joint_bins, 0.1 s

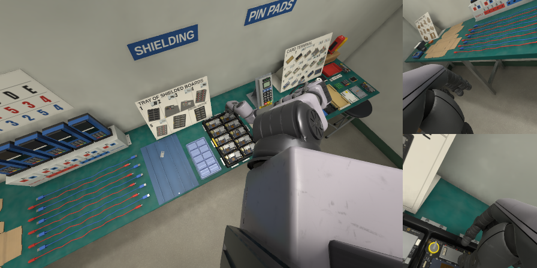R joints -55 49 85 -23 -30 124, 126 -631 43, 1 0 -100, 47 -88 1, 4, tips 15 33 125, 22 60 126, 5 44 74, -11 40 66, -27 38 60. L joints -43 43 134 9 -52 37, 299 359 194, 0 0 -100, -100 0 0, 96, tips 15 12 123, 26 -105 124, 5 -106 125, -16 -106 122, -40 -102 103. Torso joints 614. Base. Head -76 66. Camera 174 -58 900, 10 -40 -91, -97 -24 0

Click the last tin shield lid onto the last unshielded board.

122 134 135 129 125 133 13 128 128 128 128 128 128 128 128 128 128 128 128 128 128 128 129 127 128 128 127 126 255 128 128 128 128 128 128 128 128 128 128 128 128 128 128 128 128 128 128 128 128 128
